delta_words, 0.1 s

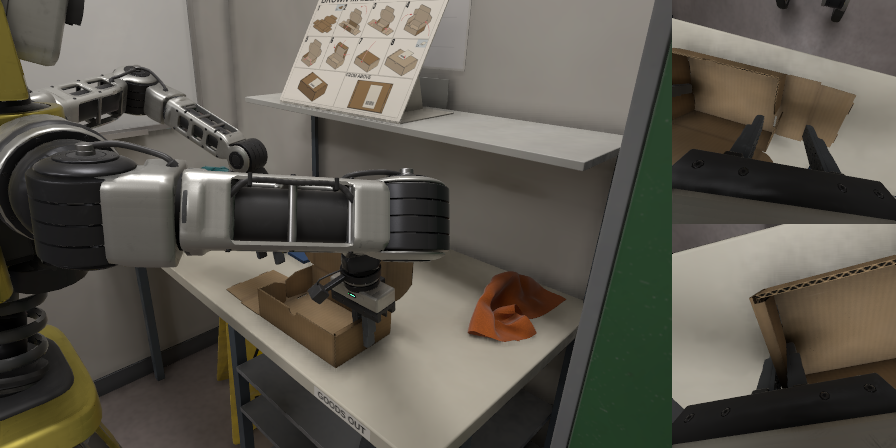R 53 525 721, 8 99 7, -69 0 72, 9. L -136 439 883, 17 98 -7, -67 17 73, 55. Base. Camera 550, 0 39 92, 100 0 0

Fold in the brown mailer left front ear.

R down 3 tipaway 0 close 9 L left 26 down 11 away 37 tipright 3 open 15 B500500500
